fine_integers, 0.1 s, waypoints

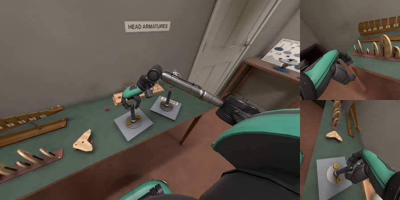R 471 -132 155, 0 0 -100, 49 87 0, 25, tips 14 26 124, 24 66 125, 5 66 125, -10 42 58, -22 41 52. L 280 577 102, 40 -3 -92, -67 -69 -27, 35, tips 15 -22 124, 24 -72 125, 6 -72 126, -10 -40 66, -22 -39 60. Base. Head -27 38. Camera 128 -39 546, 62 -36 -69, -45 -89 5
47082,-13184,15492,-7951,-30391,75,2472,1410,2590,12393,2365,6556,12482,539,6568,12519,-986,4248,5787,-2197,4140,5213,28025,57696,10184,-27129,11694,-5781,3467,1544,-2197,12390,2395,-7161,12537,612,-7167,12558,-1003,-4001,6584,-2154,-3894,5970,0,0,0,-4726,6638

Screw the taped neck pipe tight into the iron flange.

47116,-13157,15463,-4965,-31046,26,2509,1408,2617,12393,2367,6741,12484,636,6695,12520,-979,4082,6392,-2096,3795,5734,28017,57619,10104,-27150,11711,-5733,3371,1537,-2162,12402,2399,-7167,12535,609,-7163,12561,-1029,-4011,6478,-2120,-3936,5821,14,28,0,-4644,6632
